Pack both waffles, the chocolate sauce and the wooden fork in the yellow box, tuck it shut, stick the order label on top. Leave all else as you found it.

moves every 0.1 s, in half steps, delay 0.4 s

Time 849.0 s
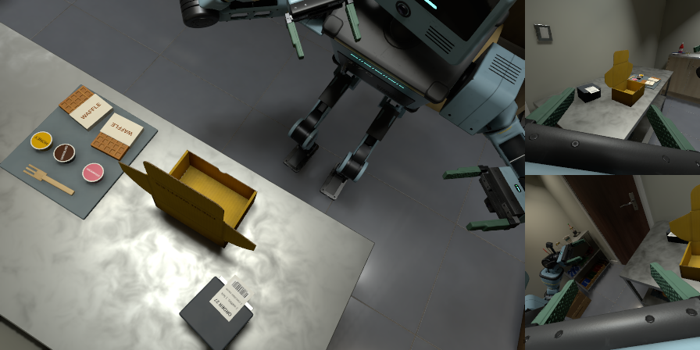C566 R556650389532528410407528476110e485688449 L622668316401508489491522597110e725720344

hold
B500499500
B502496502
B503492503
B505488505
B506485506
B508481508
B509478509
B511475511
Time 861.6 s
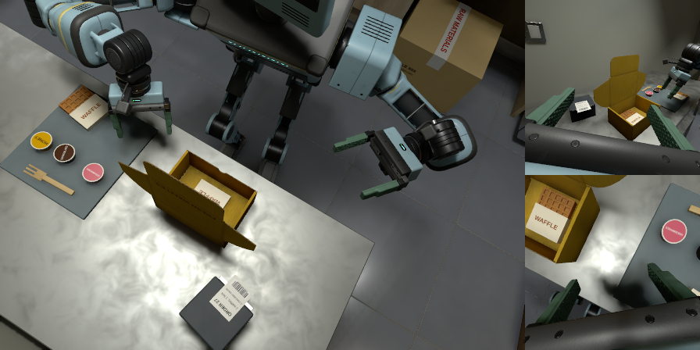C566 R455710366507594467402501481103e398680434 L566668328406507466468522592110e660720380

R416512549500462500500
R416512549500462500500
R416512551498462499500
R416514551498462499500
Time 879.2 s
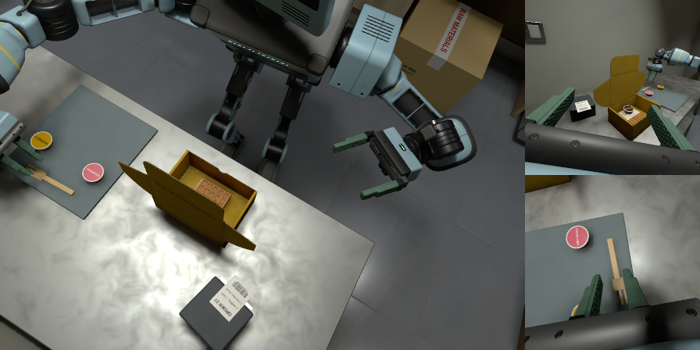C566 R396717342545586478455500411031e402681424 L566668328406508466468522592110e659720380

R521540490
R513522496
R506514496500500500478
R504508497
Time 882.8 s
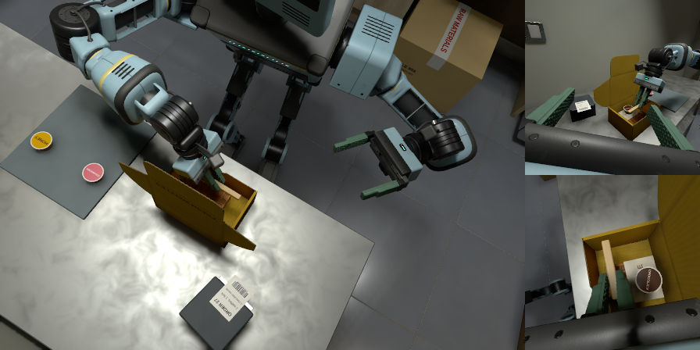C566 R503709333543587475449500414012e425669400 L566668328406508466468522592110e659720380

R481544502
R486560502
R495564502
R500550500
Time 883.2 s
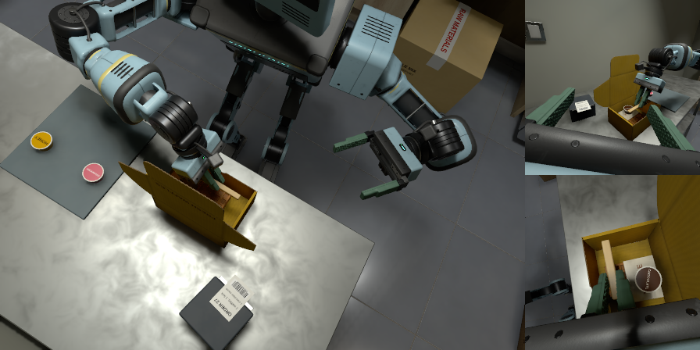C566 R503709333543587474449499414012e424669400 L566668328406508466468522592110e659720380

R500532500
R500518500
R500510500500500500514
hold
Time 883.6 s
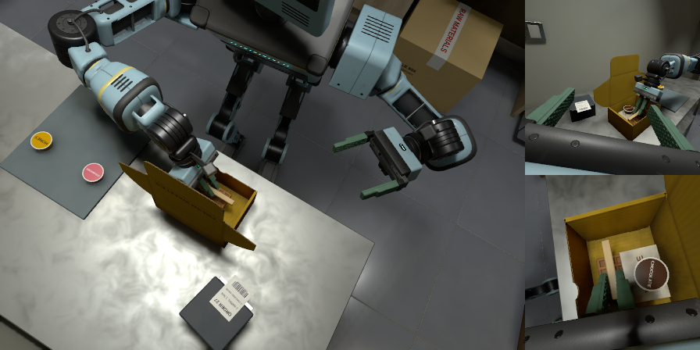C566 R500722334543587475449500414012e422676401 L566668328406508466468522592110e659720380

R500502500
hold
hold
hold
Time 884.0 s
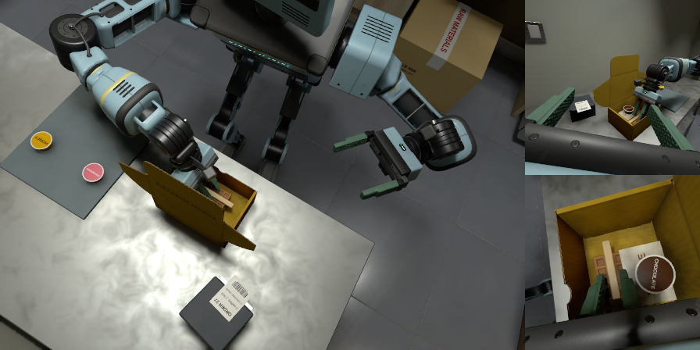C566 R500726333543587474449500414026e422678401 L566668328406508466468522592110e659720380

R500462500 L480506487502508487460
R500430500e502458505 L463512476503516477460
R494436504 L466510478500516478460e523394480
R490460506 L480506483501510485460e521404497
R488468505 L494506486502504487461e503452490
R488472505 L500508487503504490500e470538462
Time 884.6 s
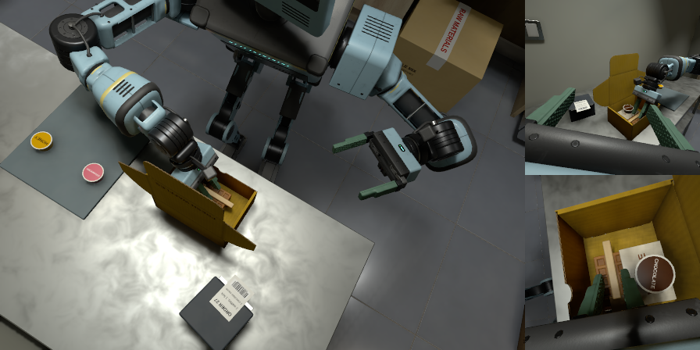C566 R500720333543587474449499414026e422674401 L563669326406514470474523594095e662710376

R488472505502500501500 L487508486503508490500e430586426
R473468513 L467508481502512483500e414556409
R449462526502500501500 L459510475502514474500e425504417
R435458534501500503500 L458510472501516471500
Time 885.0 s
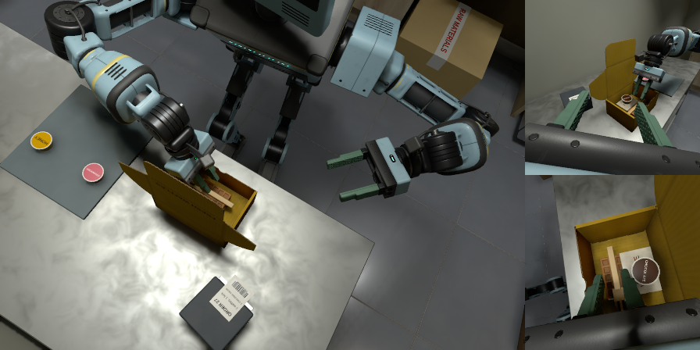C566 R498712335543587474449499414026e421670402 L560671323406525477483524595065e664698375

R432460537503500504500 L461512471501518471500
R432462537 L462514469504520471500
R432462537503500504500 L462514469504520471500
R429462538 L462512469502518470500
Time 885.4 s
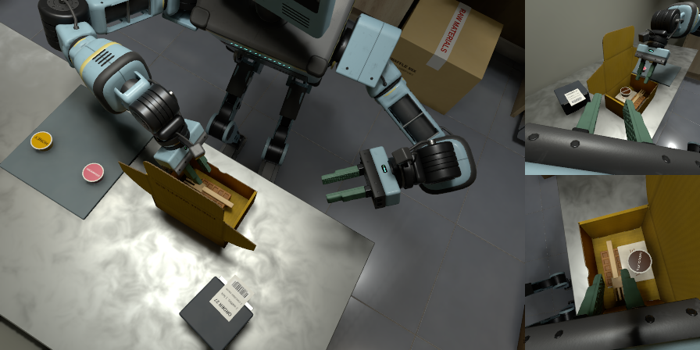C566 R490703339542587475449500414026e415667410 L553673318409540487496524597034e644707354

R432462537503498504508 L462512469502518470500
R431460525 L463514468504518471500
R430456509504500502500e490482529 L462516465504518471500
R440460481 L463520459502518470500e430436478
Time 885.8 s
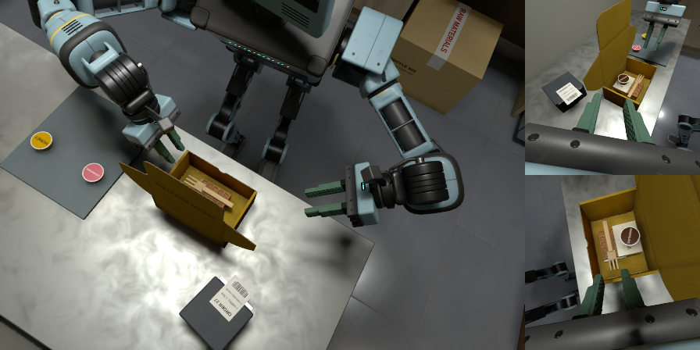C566 R477696346540588476449500414026e409666418 L545676312418557500514521597034e632702344

R456464450501500503500 L465526455502518470500e436426485
R471472434 L470530449502518474500e432434492
R482478430 L471532447503516477500e419442497
R486484439 L476528454502512479500e415448499
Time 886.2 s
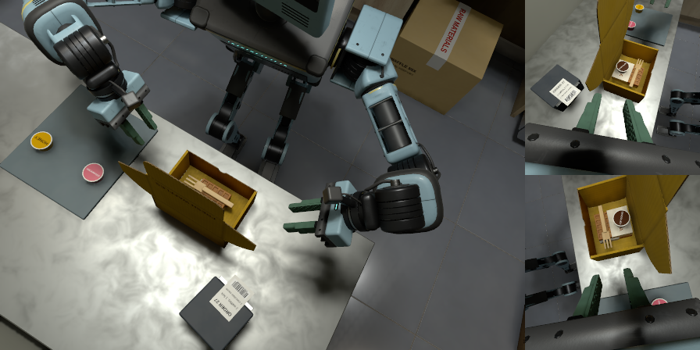C566 R459685351539590478450500414034e405662426 L536679304437576514535512593034e610688335

R490492466 L486518475500506487500
R498496490 L496506491497502496500
hold
hold
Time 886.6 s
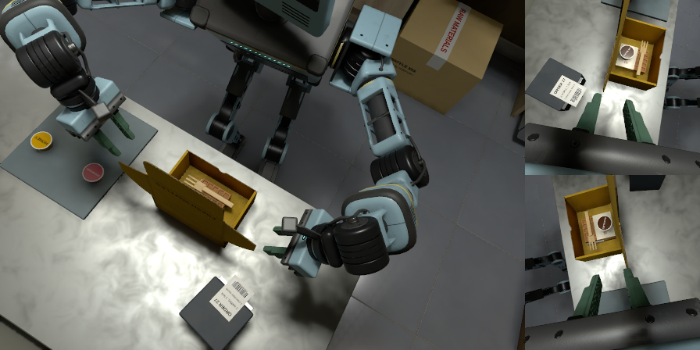C566 R453679338538590478450500413034e413659416 L529686293456587523548501588034e593674334

R510528494497500501500 L487528509e513514496
R522556489 L474552516500498500500e522528496
R522558487497500501500 L475556514
R519542489497500501466 L481542511502500501466
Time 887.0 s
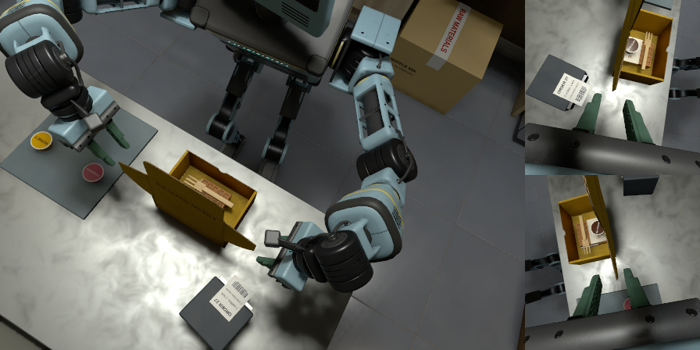C566 R453679335538590478450500413034e414659415 L528687291460588523550500587034e591673334

R512526495500500500500 L487526507
R506514496 L494512504
hold
L500502500
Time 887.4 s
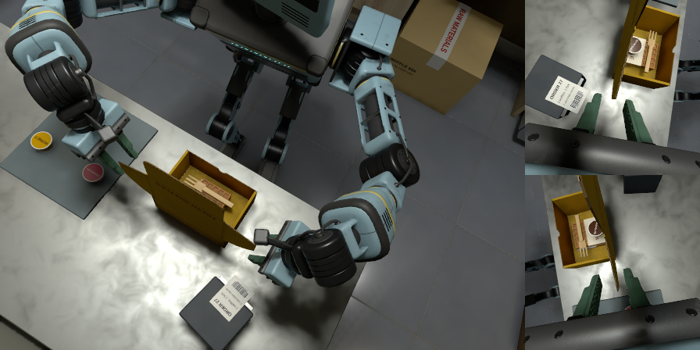C566 R456687333537590477450498413034e413663414 L524696293459588523549500587034e594678333

hold
hold
hold
hold
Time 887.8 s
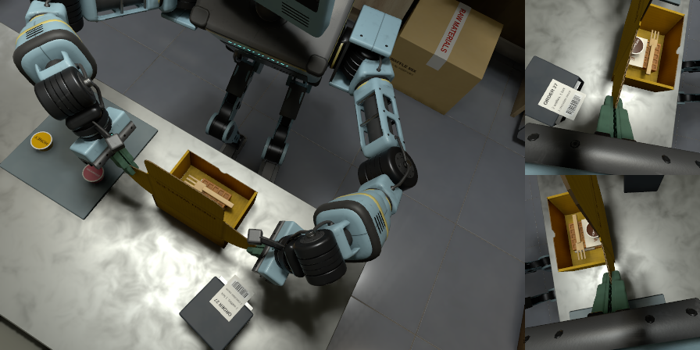C566 R458691332537590477450498414001e413665413 L522699295459588524550500587001e594680333

R504502505499516502500 L503502508500482500505
R506502510497532501500 L507502517500466500500
R510502512497538501500 L509502522500462500500
R511502510498540499500 L506502523500462500500
R511502510500538500500 L504502522501462498500
R512502508500538500500 L503502524501462498500
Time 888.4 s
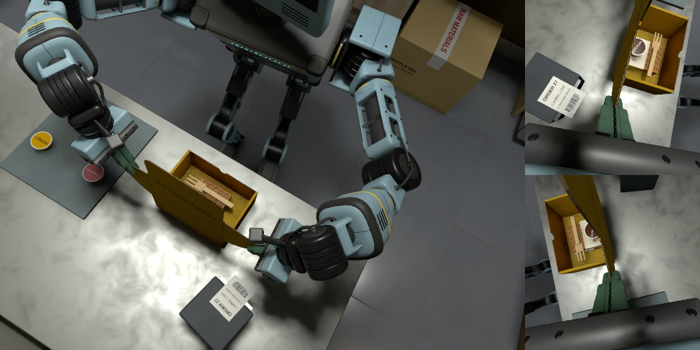C566 R458691333534590472440498420001e411664416 L523699296456588518539501592001e600682333

R512502506497538501500 L502502523502462501500
R512502506497538501500 L500502522502462501500
R512502506500538500500 L497502523503462499500
R513502505500538500500e513470502 L497502523503462499500
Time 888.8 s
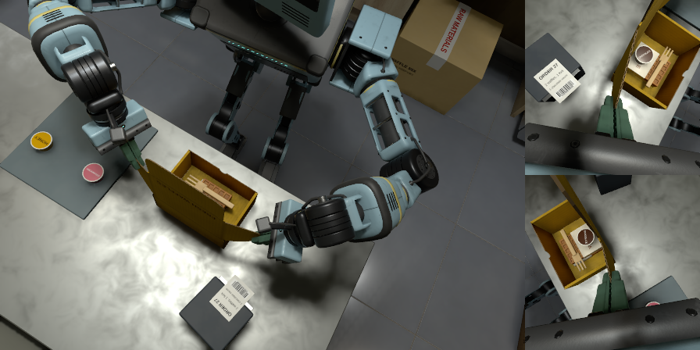C566 R460691335526589464421498438001e410662419 L524699301453588505514501599001e608684335

R514502503497540501500e515472497 L495502522502462501500
R514502503499540502500e515486488 L493502523502462501500
R515502501500538500500e515500479 L491500522503462499500
R515502501500538500500 L489500521503464499500
